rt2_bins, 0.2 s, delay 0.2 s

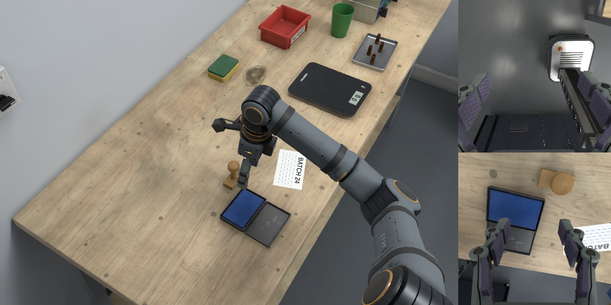R 479 -474 1009, 8 4 -100, 18 -98 -2, 64. L 403 337 1140, 0 0 -100, 0 -100 0, 106. Camera 145 118 1908, 35 -53 -77, -84 -54 -1

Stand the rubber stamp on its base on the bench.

0 133 124 126 128 124 130 102 128 128 128 128 128 128 0
